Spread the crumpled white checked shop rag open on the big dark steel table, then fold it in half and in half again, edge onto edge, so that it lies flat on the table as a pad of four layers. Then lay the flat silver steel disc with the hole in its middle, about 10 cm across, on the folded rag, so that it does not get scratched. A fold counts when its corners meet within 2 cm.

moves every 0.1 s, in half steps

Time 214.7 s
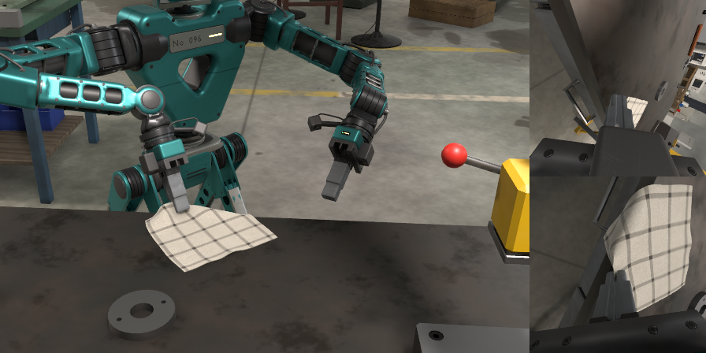C528 R459653505532587462554450432002e374587510 L529645503460562432469422447000e560616613

R456500468498458502500 L428500493496492502500
R456500464500458502500 L426500493496492502500
R462502460500458500500 L426500493494492502500
R466500458498458500500 L426500493494492502500
R470500455498458500500 L426500493496492502500
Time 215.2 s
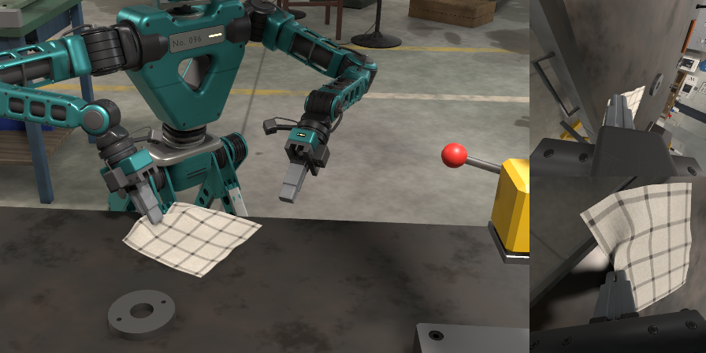C528 R448653495544586476576450459002e354596526 L508645501465558427474419448000e557618610

R474500453500458500500 L426500493496492504500
R478500451500458502500 L428500495496492504500
R482500451498460502500 L428500495494492502500e471520475
R486500451498460500500 L428500493494492502500e465522472
R490500452498462500500 L432500493496492502500e463524474
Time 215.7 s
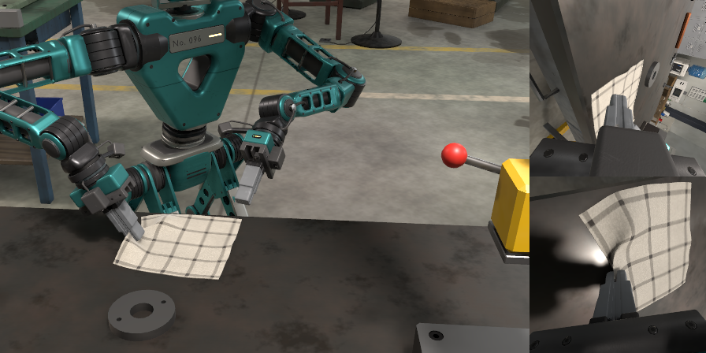C528 R443653481550586494586450490002e354596525 L488645500469554422480416450000e549623603

R495500470498476500500 L460500496498494502500
R498500490500492500500
R500500500 L500500502
hold
L500502500
R500500500499500488500 L496512496
